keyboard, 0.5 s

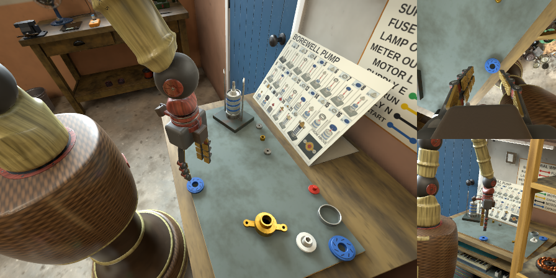R -72 458 341, 0 100 1, -56 1 -83, 65. Base. Camera 555, -5 72 69, 100 8 0

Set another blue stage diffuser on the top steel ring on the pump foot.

> a6 f35 s13 e1
